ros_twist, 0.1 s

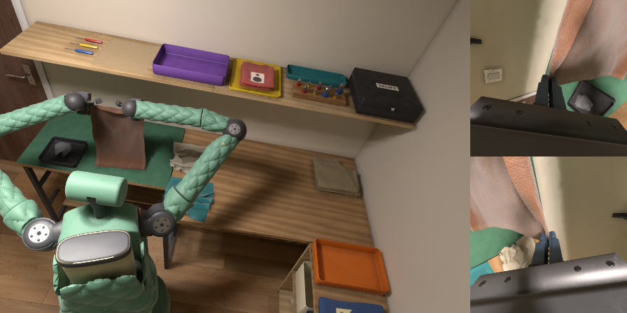R 660 -190 419, 71 -19 -68, 65 -18 74, 4. L 726 59 420, 71 -19 -68, -65 17 -74, 4. Base. Camera -694 -215 1547, 63 -27 -73, -24 -96 15

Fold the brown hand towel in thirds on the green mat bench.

right_twist: {linear: {x: 0.046, y: -0.012, z: -0.053}, angular: {x: -0.01, y: 0.12, z: 0.01}}
right_gripper: {position: 0.001}
left_twist: {linear: {x: 0.041, y: -0.011, z: -0.051}, angular: {x: 0.02, y: 0.05, z: 0.00}}
left_gripper: {position: 0.002}
cmd_vel: {linear: {x: 0.000, y: 0.000}, angular: {z: 0.00}}
